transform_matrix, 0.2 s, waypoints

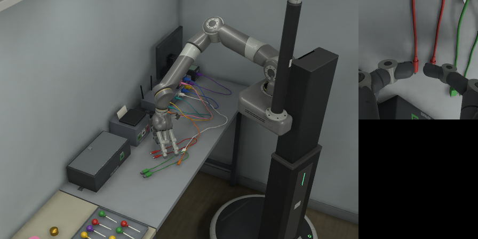R 419 396 45, -7 15 -99, -96 24 10, 12, tips 0 -18 158, 30 125 157, 0 17 160, -30 125 157. Base. Camera -971 1521 1523, 60 -54 -60, -66 -75 1
matrix: -0.255 -0.965 -0.068 0.419 -0.958 0.243 0.149 0.396 -0.127 0.103 -0.986 0.045; gripper: 0.012; thumb: 0.000 -0.018 0.158; index: 0.030 0.125 0.157; middle: 0.000 0.017 0.160; ring: -0.030 0.125 0.157
base: 0.000 0.000 0.000

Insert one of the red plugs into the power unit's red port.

matrix: -0.273 -0.961 -0.035 0.419 -0.952 0.265 0.151 0.394 -0.136 0.075 -0.988 0.023; gripper: 0.010; thumb: 0.000 -0.018 0.157; index: 0.030 0.124 0.158; middle: 0.000 0.015 0.159; ring: -0.030 0.123 0.158
